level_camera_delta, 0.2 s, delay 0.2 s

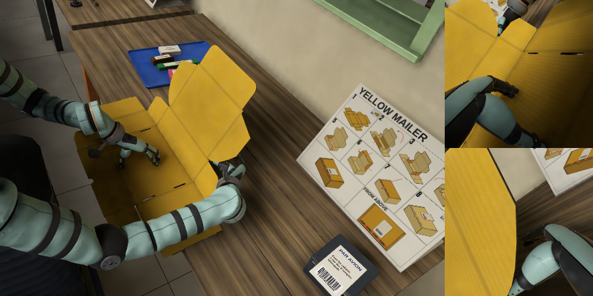R 89 712 681, -50 15 85, 85 26 46, 81, tips 11 -7 104, 18 88 104, 4 90 105. L -154 763 670, 5 100 2, -98 6 -19, 81, tips 14 7 104, 18 -89 104, 4 -91 105. Base. Camera 776, 8 70 71, 99 -12 0

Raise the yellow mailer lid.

R451485471501499501500t506491497i500501500m500500500 L500509501499500503489t500498500i500500500m500505502 B500500500
